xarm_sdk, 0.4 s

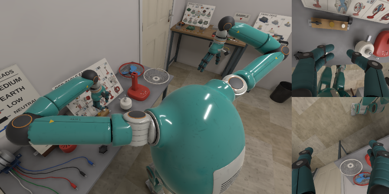R 244 -366 344, 0 0 -100, 0 100 0, 126, tips 0 -75 146, 12 74 147, -12 74 147. L 415 273 181, 14 -13 -98, 50 -84 19, 29, tips 0 23 145, 12 -22 147, -12 -22 147. Base. Camera -169 351 796, 59 -38 -71, -52 -86 2
right.set_servo_cartesian([243.9, -365.8, 343.6, -179.9, 0.0, 179.9])
right.set_gripper_position(850)
right.move_thumb(0.0, -74.9, 145.6)
right.move_index(11.5, 73.6, 146.7)
right.move_middle(-11.5, 73.6, 146.7)
left.set_servo_cartesian([415.4, 273.3, 181.4, 169.0, -3.1, 31.4])
left.set_gripper_position(194)
left.move_thumb(0.0, 23.5, 145.3)
left.move_index(11.5, -22.2, 146.7)
left.move_middle(-11.5, -22.5, 146.7)
base.move(0.0, 0.0, 0.0)

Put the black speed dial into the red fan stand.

right.set_servo_cartesian([243.8, -365.8, 343.6, -179.9, 0.0, 179.9])
left.set_servo_cartesian([437.4, 270.6, 162.7, 172.3, 5.3, 63.1])
left.set_gripper_position(195)
left.move_thumb(0.0, 24.0, 145.2)
left.move_index(11.5, -22.9, 146.6)
left.move_middle(-11.5, -22.1, 146.6)
base.move(0.0, 0.1, 0.0)
